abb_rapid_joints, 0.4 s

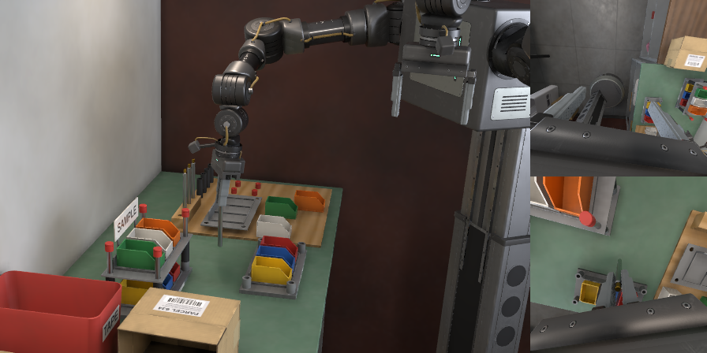R joints 82 22 -110 76 -63 -7 -32, 593 -207 185, 11 0 -99, -5 -100 0, 11. L joints 152 49 -133 125 -76 35 -155, 401 370 546, 0 0 -100, 76 -65 0, 110. Torso joints 918. Base. Camera 1140 1410 840, -36 -87 -33, -93 37 4
T_ROB_R: MoveAbsJ [82.1,21.5,-109.6,76.4,-63.1,-7.2,-31.5], vmax, fine, tool0;
T_ROB_R: g_MoveTo 11.3;
T_ROB_L: MoveAbsJ [151.8,49.0,-133.5,124.8,-76.0,34.6,-155.3], vmax, fine, tool0;
T_ROB_L: g_MoveTo 110.0;
Set_torso [918.3];
Set_base [0.0,0.0,0.0];

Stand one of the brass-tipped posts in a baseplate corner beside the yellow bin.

T_ROB_R: MoveAbsJ [81.0,10.0,-108.5,73.6,-65.3,-8.3,-29.4], vmax, fine, tool0;
T_ROB_R: g_MoveTo 0.0;
T_ROB_L: MoveAbsJ [151.9,49.0,-133.5,124.8,-76.1,34.6,-155.3], vmax, fine, tool0;
